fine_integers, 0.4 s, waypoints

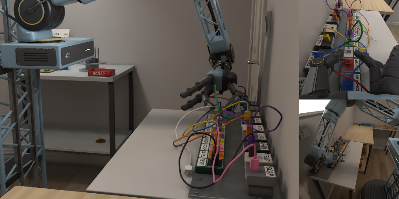R 684 25 83, -1 -85 -53, -100 2 0, 31, tips 0 -29 176, 30 124 158, 0 25 178, -30 123 158. Base. Camera 673 -1274 394, -17 96 -22, 98 18 0
68355,2502,8258,15905,-16178,8844,3062,0,-2875,17641,3034,12409,15761,0,2517,17804,-3034,12347,15816,0,0,0

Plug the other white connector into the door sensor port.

64574,4726,14515,15879,-16143,8880,2909,0,-2724,17539,3034,12469,15728,0,2527,17830,-3034,12518,15696,3,0,-2
